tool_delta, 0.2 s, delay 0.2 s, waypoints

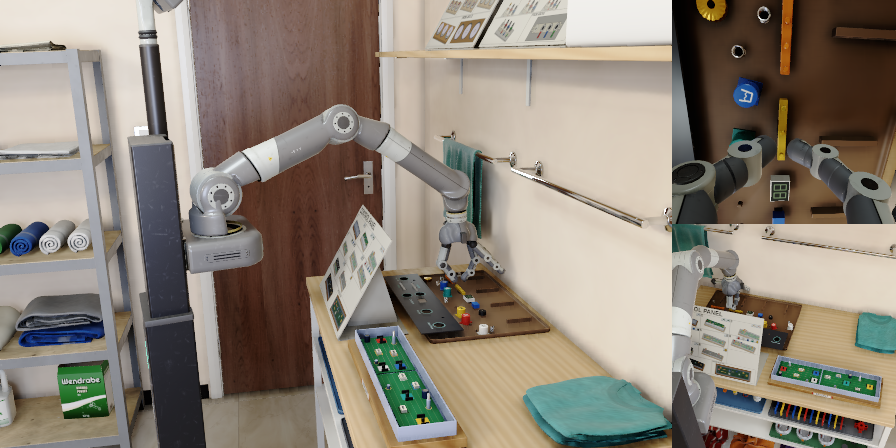R 354 676 1894, 7 100 1, 99 -7 14, 8, tips 0 -19 175, 30 123 158, 0 13 177, -30 120 161. Base. Camera 738, -1 26 97, 100 4 0

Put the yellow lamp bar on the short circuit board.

R501501500500500500503t500500501i500503499m500504502r500505496 B500500499
